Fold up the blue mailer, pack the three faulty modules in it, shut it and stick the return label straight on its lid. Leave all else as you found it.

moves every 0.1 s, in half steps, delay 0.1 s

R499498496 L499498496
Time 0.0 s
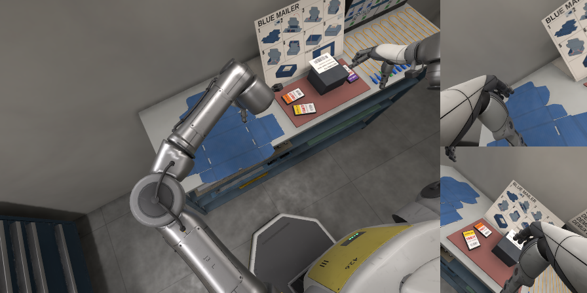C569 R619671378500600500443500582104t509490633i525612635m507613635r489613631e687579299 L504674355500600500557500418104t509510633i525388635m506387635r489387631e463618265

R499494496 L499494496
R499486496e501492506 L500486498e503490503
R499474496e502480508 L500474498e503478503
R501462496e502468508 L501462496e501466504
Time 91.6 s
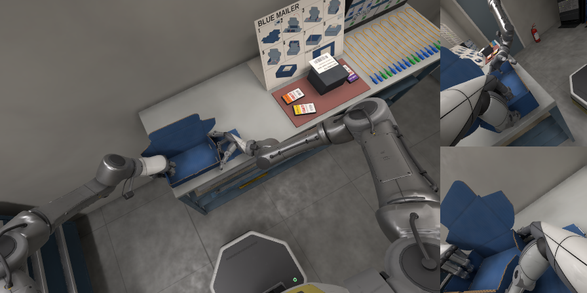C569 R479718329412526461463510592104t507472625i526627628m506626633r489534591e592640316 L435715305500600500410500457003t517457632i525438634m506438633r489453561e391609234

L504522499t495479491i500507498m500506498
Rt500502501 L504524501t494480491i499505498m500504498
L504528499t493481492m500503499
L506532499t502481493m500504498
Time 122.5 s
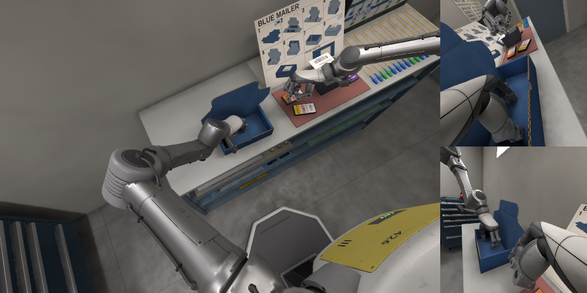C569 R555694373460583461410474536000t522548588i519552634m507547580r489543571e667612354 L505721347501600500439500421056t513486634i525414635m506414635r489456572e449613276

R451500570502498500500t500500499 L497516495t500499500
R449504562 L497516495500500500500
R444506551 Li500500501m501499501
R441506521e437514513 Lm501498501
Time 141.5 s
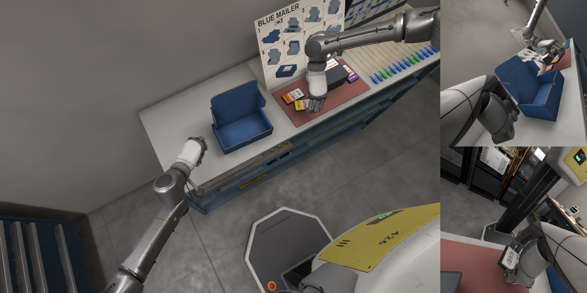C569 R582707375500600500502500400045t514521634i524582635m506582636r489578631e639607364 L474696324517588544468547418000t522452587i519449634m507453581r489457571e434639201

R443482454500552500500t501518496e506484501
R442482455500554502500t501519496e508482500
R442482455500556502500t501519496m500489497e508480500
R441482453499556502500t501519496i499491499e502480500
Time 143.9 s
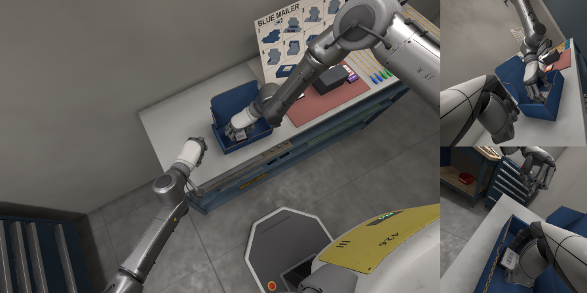C569 R509720347499600500404499472044t514521634i525581635m506581635r489577631e574592351 L474696324517588544468547418000t522452587i519449634m507453581r489457571e434639202

Rt500519496
Rt500520496m500491498
Rt500516497i499494499m500493499
Rt500505500i500498500m500498500
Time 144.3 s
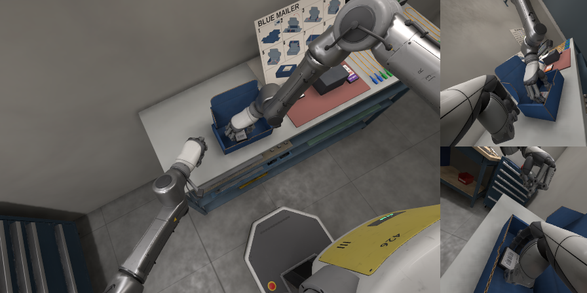C569 R509720347499600500404499472044t514521634i525581635m507580635r489577631e574592351 L474696323517588544468547418000t522452587i519449634m507453581r489457571e434639202

Rt500499500i500501500m500501500
Rr500501500
Ri500501500m500501500r500502500
Rt500500499i500501500m500501500r500503501
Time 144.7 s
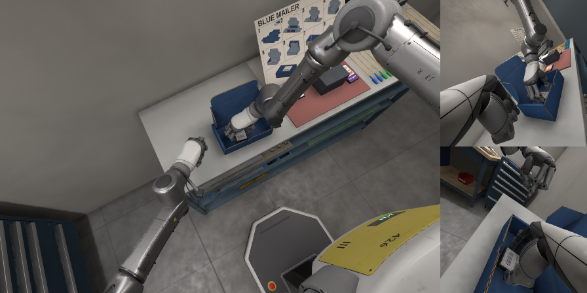C569 R509720347499600501404499472048t513518634i525582635m507582635r489576631e573592350 L474696323517588544468547418000t522452587i519449634m507453581r489457571e434639202

Rt500498500i500503500m500503500r500506501
Rt499494500i500508500m500508500r500512502
Rt498491500i500510500m500510500r499518501
Rt498490500i500511500m500511500r499521500
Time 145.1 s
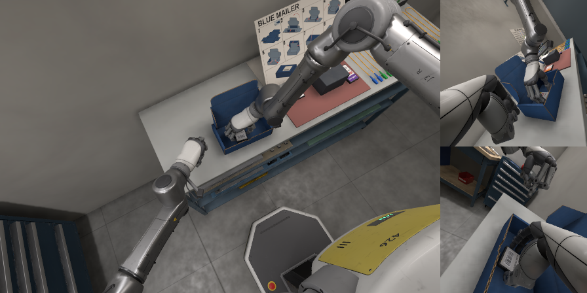C569 R509721348499600501404499472053t513516634i525586635m507585635r489582631e573593350 L474696324517588544468547418000t522452587i519449634m507453581r489457571e434639202

Rt498489500i500510500m500511500r500514499
Rr500506500
hold
hold
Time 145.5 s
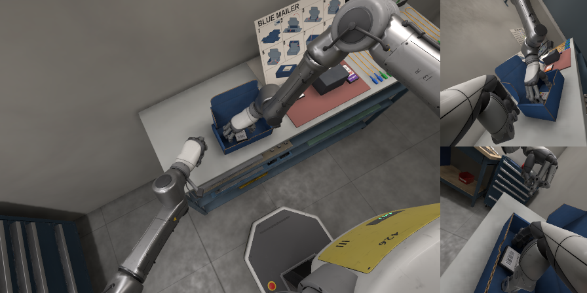C569 R509721348500600500404500472079t511504634i525599635m507599635r489601631e573593350 L474696324517588544468547418000t522452587i519449634m507453581r489457571e434639202

hold
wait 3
R504496499
R504486499
R501470498
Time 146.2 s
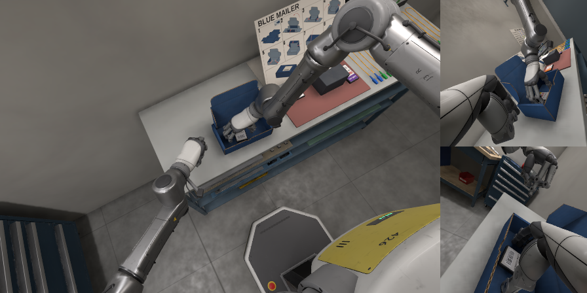C569 R510721348500600500404500472082t511502634i525599635m507600635r489600631e573593350 L474696324517588544468547418000t522452587i519449634m507453581r489457571e434639202

R501434498
R509406496
R541414484500492500500
R577438471498482500500
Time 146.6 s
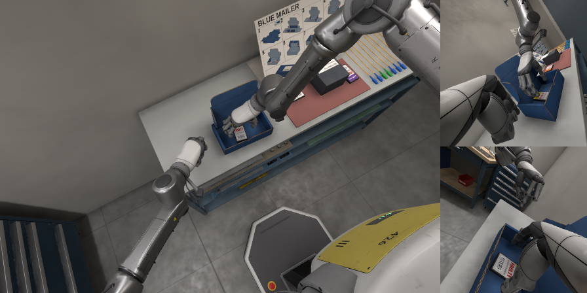C569 R511706347499600501404500471082t511502634i525599635m507600635r489600631e574580350 L474696324517588544468547418000t522452587i519449634m507453581r489457571e434639202

R599458476498472500500
R604470487498466499500
R600484506498462499500e728600580
R598492532500462500500e736640558
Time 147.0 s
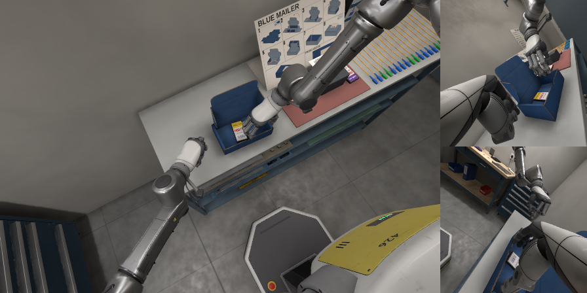C569 R530697343500600500412500452082t511502634i525599635m507600635r489600631e595573358 L474696324517588544468547418000t522452587i519449634m507453581r489457571e434639202

R603498549500456500500e685632525
R598504556500450498500e614592501
R578508557498448499500e559566496
R556512560498446499500e512556497
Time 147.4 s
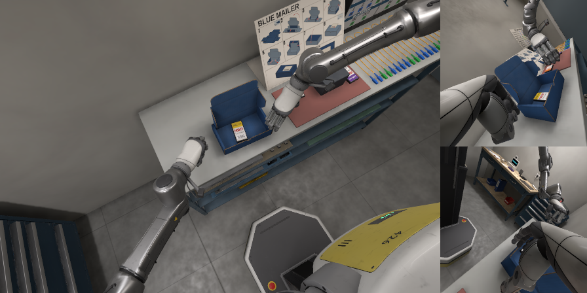C569 R551698354500600501434501425082t511502634i525599635m507600635r489600631e634595365 L475696324517588544468547418000t522452587i519449634m507453581r489457571e434639201

R544514563500446498500e484544500
R540516564500446498500e467538502
R539516567500446498500e457534500
R537514565500446498500e450530498
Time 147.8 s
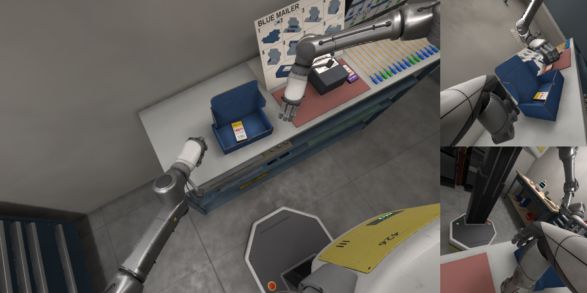C569 R560701368499600500469500405082t511502634i525599635m507600635r489600631e634604364 L474696324517588544468547418000t522452587i519449634m507453581r489457571e434639202

R538516565500446498500e442528498
R538518565501446498500
R537514565502446500500
R537516565502446500500
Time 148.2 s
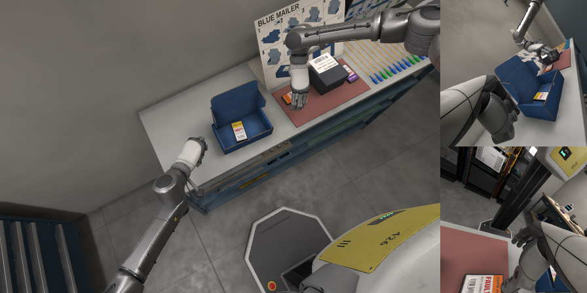C569 R567704382499600499509500400082t511502634i525599635m507600635r489600631e624610364 L474696324517588544468547418000t522452587i519449634m507453581r489457571e434639201

R538520563501448498500
R535522557503452497500
R526516537503466497500
R514506513501486498500
